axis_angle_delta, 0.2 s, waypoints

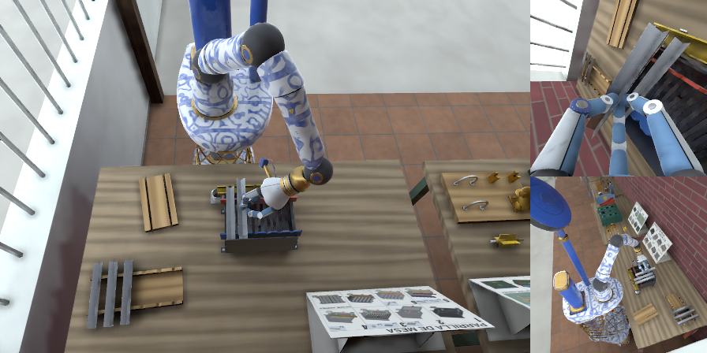R 473 96 210, 8 -72 -68, 6 69 -72, 0, tips 0 -8 146, 5 4 146, -5 4 146. Base. Camera 868 75 1114, -48 8 -87, 6 100 6

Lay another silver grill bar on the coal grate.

position: -1.9 3.3 -2.1; rotation: -0.60 -0.39 -0.70 0.7; gripper: 2.5; thumb: 0.0 2.3 -1.4; index: -2.5 -1.6 -2.2; middle: 2.6 -1.6 -2.3
base: 0.0 0.0 0.0
